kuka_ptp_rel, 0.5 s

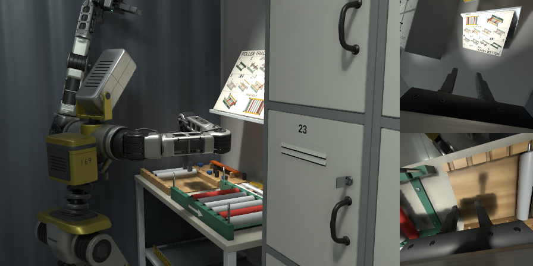R joints 90 40 -80 109 -87 100 -85, 408 -143 101, -1 0 -100, 43 90 -1, 38. L joints 168 -7 129 19 111 102 162, 312 43 757, 40 -87 -28, 88 45 -13, 41. Torso joints 357. Camera -980 -1346 551, 76 62 -16, 63 -78 -1

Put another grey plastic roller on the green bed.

R: PTP_REL {A1 -0.50, A2 -22.80, A3 -2.91, A4 -23.30, A5 -4.25, A6 -2.59, A7 -0.84}
L: PTP_REL {A1 -0.41, A2 0.65, A3 0.44, A4 -1.58, A5 -0.34, A6 -0.36, A7 0.76}
